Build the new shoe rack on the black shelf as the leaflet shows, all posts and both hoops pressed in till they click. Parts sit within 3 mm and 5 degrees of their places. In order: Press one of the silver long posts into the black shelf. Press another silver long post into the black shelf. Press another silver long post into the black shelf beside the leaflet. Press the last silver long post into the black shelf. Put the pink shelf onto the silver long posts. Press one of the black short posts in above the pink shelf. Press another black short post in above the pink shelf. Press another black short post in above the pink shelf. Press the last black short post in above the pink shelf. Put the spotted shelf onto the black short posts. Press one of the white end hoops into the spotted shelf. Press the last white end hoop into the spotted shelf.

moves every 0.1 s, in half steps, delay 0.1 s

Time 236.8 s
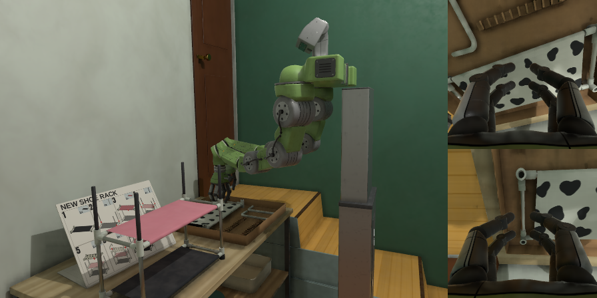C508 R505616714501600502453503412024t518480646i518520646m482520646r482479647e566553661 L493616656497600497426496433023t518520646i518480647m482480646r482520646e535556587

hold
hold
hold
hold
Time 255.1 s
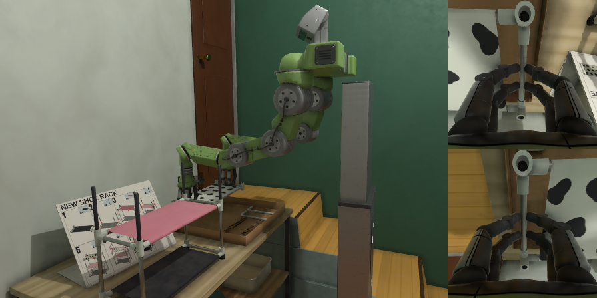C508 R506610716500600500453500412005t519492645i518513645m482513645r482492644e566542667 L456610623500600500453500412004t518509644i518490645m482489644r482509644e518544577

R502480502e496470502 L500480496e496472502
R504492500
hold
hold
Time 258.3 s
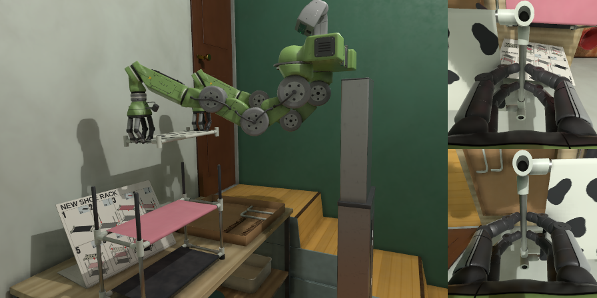C508 R473527654500600499450499413005t519492645i518513645m482513645r482492644e545492644 L420527563501600500450500413005t518510644i518489645m482489645r482510645e493490555

R488502398500502500500 L484500394
R490504404 L486502400
R491508414 L488504410498500502500
R495510426 L491506422
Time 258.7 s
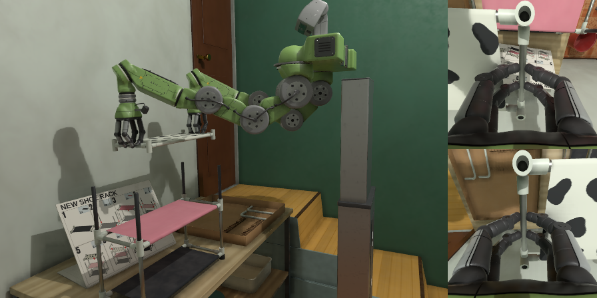C508 R470528633500600499449500414005t519492645i518513645m482513645r482492644e543493633 L416528542501600500450500413005t518510644i518489645m482489645r482510645e489490544

R497512440 L495506436
R499510454 L497506448
R503506468 L499504464
R504504482 L502500476
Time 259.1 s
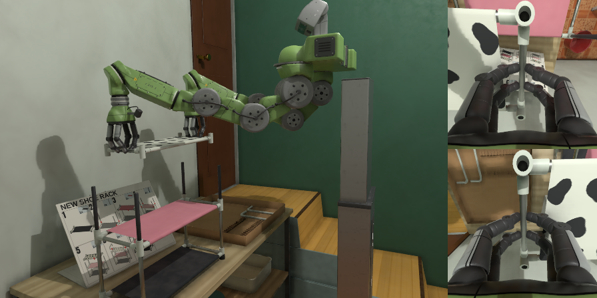C508 R468531620500600499449499414005t519492645i518513645m482513645r482492644e541496627 L413531530501600500450500414005t518510644i518489645m482489645r482510644e487492537

R504500494 L504496488t500472482i500544465m500544465r500460470
hold
hold
hold
R506498504 B499502500
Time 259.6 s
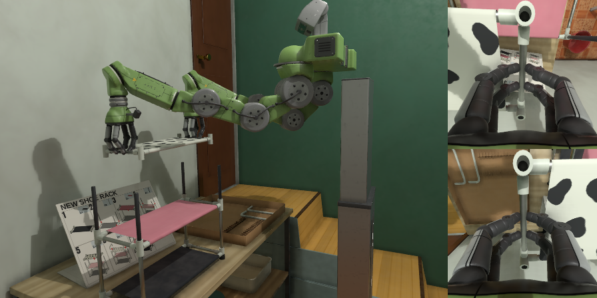C508 R467531618500600499449499414005t519492645i518513645m482513645r482492644e540497625 L413531528500600499450500414005t518510644i518489645m482489645r482510645e487493536

Rt500529481 B493509500
L506496496500500500500 B484519500
B475530499
B468540500
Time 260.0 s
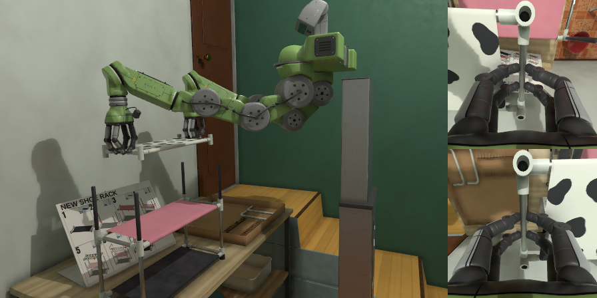C508 R468532616500600498449499414005t519492645i518513645m482513645r482492644e541497620 L414531525501600499449499414005t518510644i518489645m482489645r482510645e488493531

B463546500
B460549500
B460549500
B462546500
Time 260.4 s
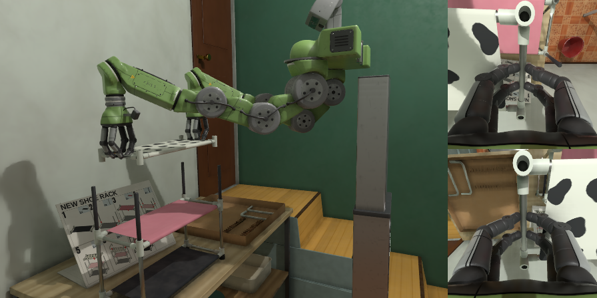C508 R473531590500600499449499414005t519492645i518513645m482513645r482492644e546497597 L419531499501600500449500414005t518510644i518489645m482489645r482510645e492493508

B467540500
B474532499
B482522500
B491511500
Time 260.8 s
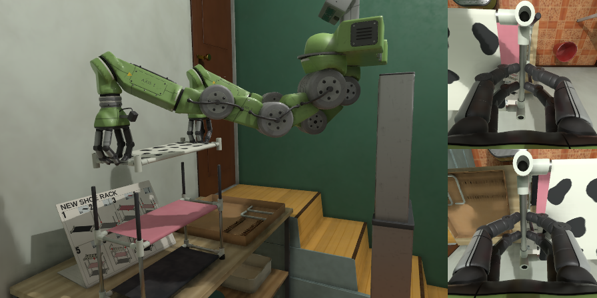C508 R478531568500600499449499414005t519492645i518513645m482513645r482492644e550497576 L423531478501600500449500414005t518510644i518489645m482489645r482510645e496492487

hold
hold
hold
hold
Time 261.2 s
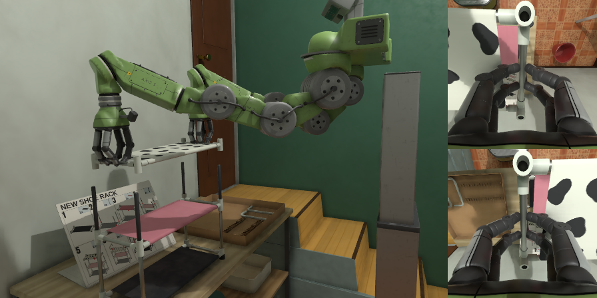C508 R478531566500600499449499414005t519492645i518513645m482513645r482492644e551497573 L424531475501600500449500414005t518510644i518489645m482489645r482510645e497492483

R508494494502500500500 L506494488500500502500
hold
Rt500529482i500454462
hold
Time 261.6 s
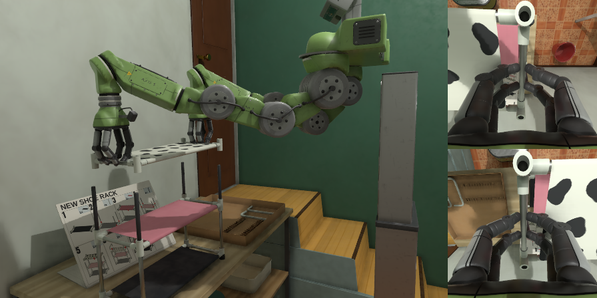C508 R478531566500600499449499414005t519492645i518513645m482513645r482492644e551496572 L424531475500600499449500414005t518510644i518489645m482489645r482510645e497493483

hold
R506502508 L508500508
R510506508 L512504506
R514514508500498502500 L516512506e508510502
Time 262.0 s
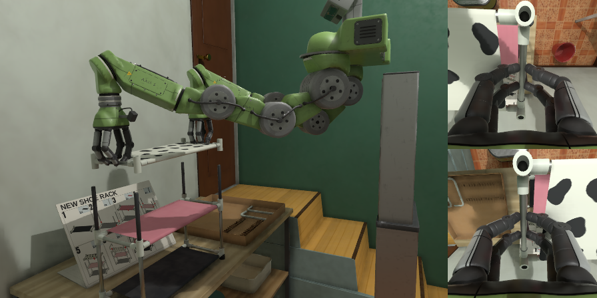C508 R478532566500600499449499414005t519492645i518512645m482512645r482492644e551497572 L424531475500600499449500414005t518510644i518490645m482489645r482510645e497493483

R514524508e508518506 L516518504e510514504
R512530508e508514506 L514528502
R508532506e504516504 L510530502e498516502
R506528504e498510502 L506526502e502516502
